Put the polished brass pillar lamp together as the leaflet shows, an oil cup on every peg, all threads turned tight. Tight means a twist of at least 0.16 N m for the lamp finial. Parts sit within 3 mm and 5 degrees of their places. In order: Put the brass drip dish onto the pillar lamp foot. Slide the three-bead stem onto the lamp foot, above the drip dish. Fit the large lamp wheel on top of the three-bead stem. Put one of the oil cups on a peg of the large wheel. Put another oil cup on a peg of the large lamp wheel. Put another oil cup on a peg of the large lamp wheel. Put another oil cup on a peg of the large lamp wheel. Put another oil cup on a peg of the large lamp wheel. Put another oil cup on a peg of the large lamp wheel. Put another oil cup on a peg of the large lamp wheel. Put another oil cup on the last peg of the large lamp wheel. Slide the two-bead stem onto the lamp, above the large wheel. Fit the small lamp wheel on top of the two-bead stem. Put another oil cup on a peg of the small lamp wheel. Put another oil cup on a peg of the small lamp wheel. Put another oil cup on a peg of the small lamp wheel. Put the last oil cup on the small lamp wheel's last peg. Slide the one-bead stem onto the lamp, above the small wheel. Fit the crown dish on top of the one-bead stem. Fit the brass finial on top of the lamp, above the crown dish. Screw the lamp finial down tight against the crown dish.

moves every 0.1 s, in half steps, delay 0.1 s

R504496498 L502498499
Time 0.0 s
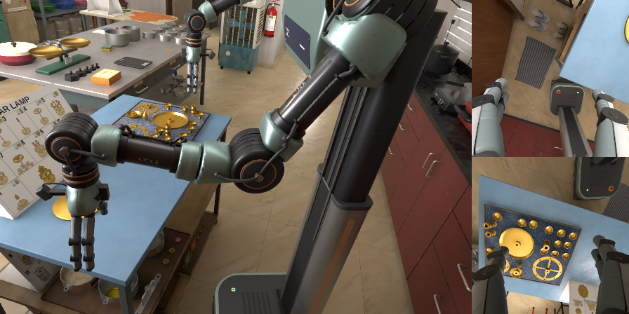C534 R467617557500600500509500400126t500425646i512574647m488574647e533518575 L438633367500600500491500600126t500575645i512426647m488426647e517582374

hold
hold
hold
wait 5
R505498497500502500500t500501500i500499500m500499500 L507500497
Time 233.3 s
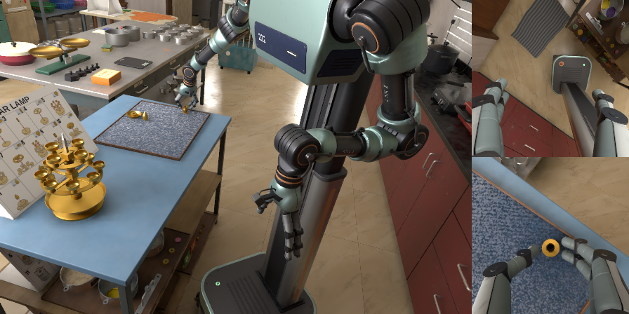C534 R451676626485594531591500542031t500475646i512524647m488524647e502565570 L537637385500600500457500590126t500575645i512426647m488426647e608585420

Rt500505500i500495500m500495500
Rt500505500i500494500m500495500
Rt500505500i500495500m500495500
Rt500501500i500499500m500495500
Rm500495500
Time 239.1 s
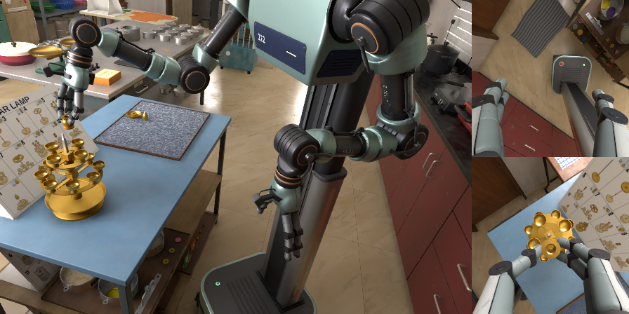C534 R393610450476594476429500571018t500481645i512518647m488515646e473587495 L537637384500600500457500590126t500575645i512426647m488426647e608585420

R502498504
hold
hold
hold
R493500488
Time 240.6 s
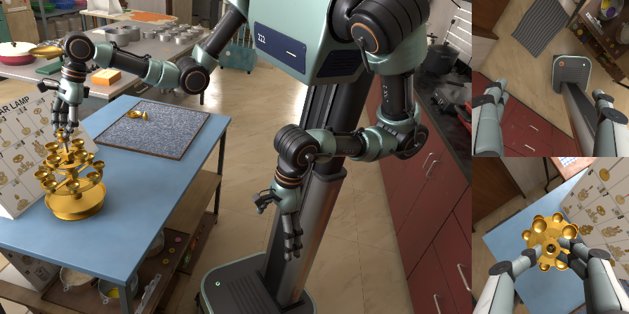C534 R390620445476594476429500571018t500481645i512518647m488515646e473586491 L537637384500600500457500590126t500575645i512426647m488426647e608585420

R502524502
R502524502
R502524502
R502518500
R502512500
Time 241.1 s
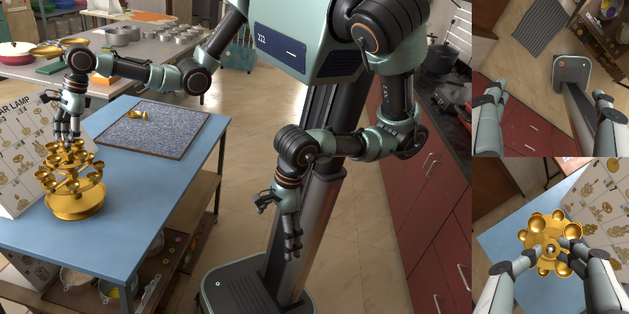C534 R390627445476594477429500571018t500481645i512518647m488515646e475587492 L537637384500600500457500590126t500575645i512426647m488426647e608585420

hold
hold
hold
R502498500500498500500t500508497i500493498m500494498
R502498500500496500500t500503499i500498499m500498499
R502496502500496500500t500499500i500501500m500501500
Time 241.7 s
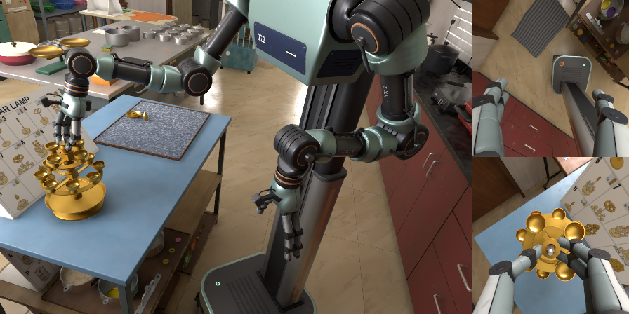C534 R390628445476594476429500570018t500481645i512518647m488515646e475587492 L537637384500600500457500590126t500575645i512426647m488426647e608585420

R502492502500496500500t500498500i500502500m500502500
R502468506500502500500t500497500i500503500m500503500
R501446518500508500500t500496500i500504500m500504500
R502456554504514494500t500488500i500511500m500513500
R502480592505516488500t500482500i500518500m500521500
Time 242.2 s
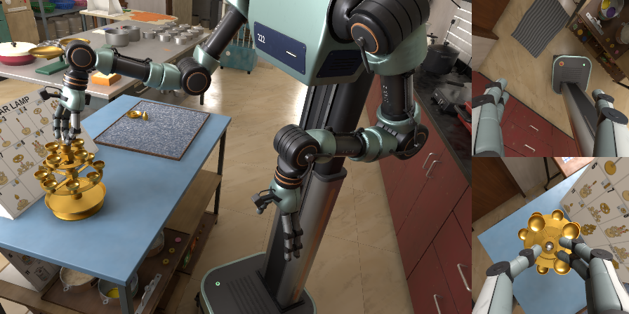C534 R390621448476594477430500571028t500476646i512523647m488520646e473587495 L537637384500600500457500590126t500575645i512426647m488426647e608585420

R502494620505520486500t500476500i500524500m500526500
R501498634505524486500m500520500
R501500638505526486500
R501498636505528486500
R501498634505530486500
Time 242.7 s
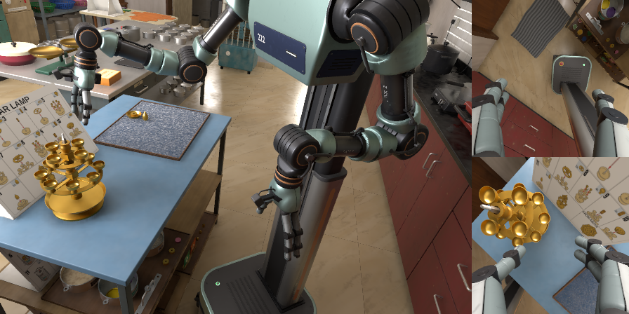C534 R390620483485598486448504585079t500451646i512547647m488547647e469583523 L537637385500600500457500590126t500575645i512426647m488426647e608585420

R503498634505530488500
R503498636505532490500
R503498634503534490500
R503498638503536492500
R503498634506536494500
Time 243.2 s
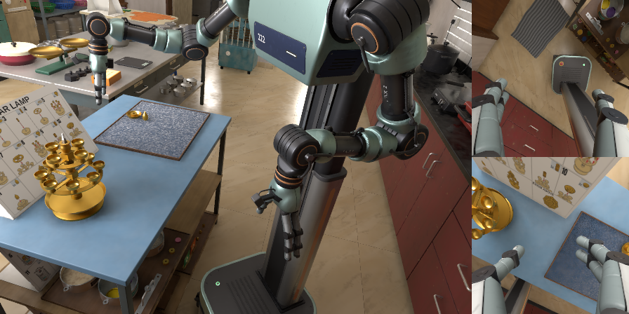C534 R390620521493600493477505597080t500450646i512548647m488548647e470569550 L537637385500600500457500590126t500575645i512426647m488426647e608585420

R503496634506538496500
R503496632504538498500
R503498630504538500500
R505498634506540502500
R505496638506540504500
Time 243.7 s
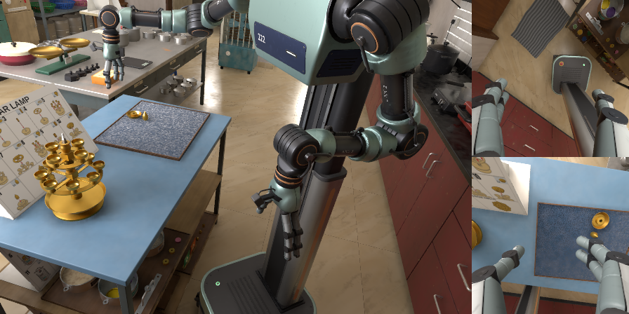C534 R390620558495600499514502599080t500450646i512548647m488548647e473554564 L537637385500600500457500590126t500575645i512426647m488426647e608585420

R503496634504540506500
R503498632505542508500
R503496628507542508500
R503496604505532508500
R503498578505524508500
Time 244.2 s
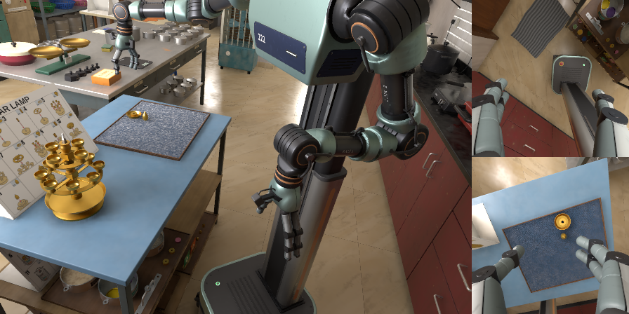C534 R391620595491599506551500586080t500450646i512548647m488548647e470548565 L537637385500600500457500590126t500575645i512426647m488426647e608585419

R503500540504512504500
hold
R502498498502500500500
hold
hold
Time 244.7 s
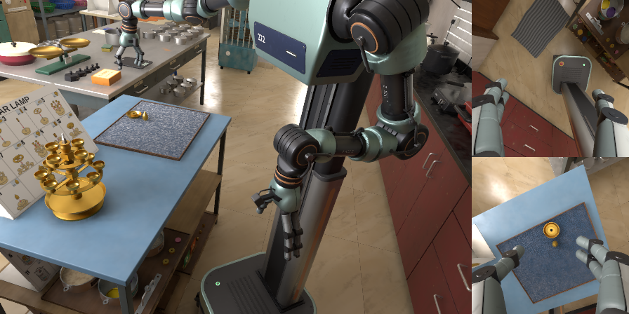C534 R391620603489599508557500582080t500450646i512548647m488548647e468548564 L537637385500600500457500590126t500575645i512426647m488426647e608585419

R502502498 L502504498
R504512498e502516500 L502514498e498516502
R504524498e502528504 L502526498e498530502
R502532498e500536502 L502534500e498538504
R502538498e498542498 L502542500e498540502
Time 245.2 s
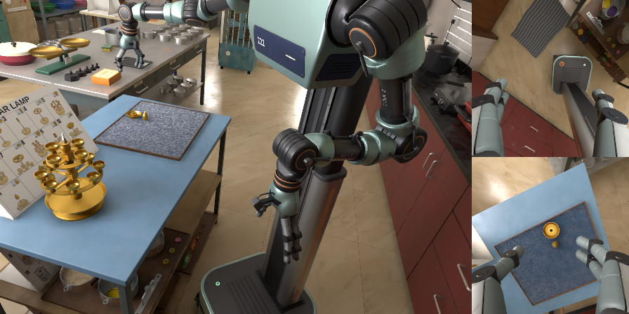C534 R391625603489599508557500582080t500450646i512548647m488548647e468553564 L537642385500600500457500590126t500575645i512426647m488426647e608590419

R502548498e496546494 L502550498e500542502
R502548500e496546494 L502550498e500542502
R502540500e498542498 L502542498e500540502
R504538498e500542500 L504540500e500540502
R504538498e500540500 L504540500e498540502
